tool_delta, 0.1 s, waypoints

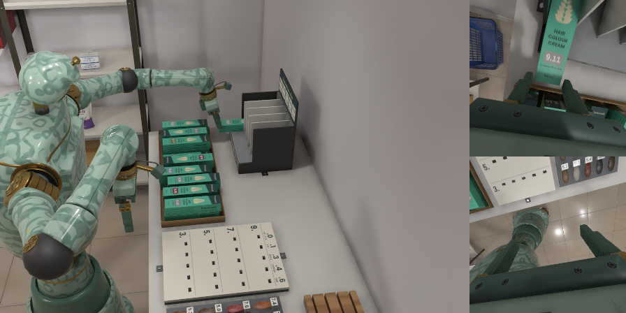R -254 834 894, 0 100 0, 13 0 -99, 110. L -58 1068 1679, 27 96 4, 15 0 -99, 54. Base. Camera 1140, 1 60 80, 100 -1 0

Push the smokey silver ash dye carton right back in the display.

R500500500500500500500 L475513496500475501500 B500500500
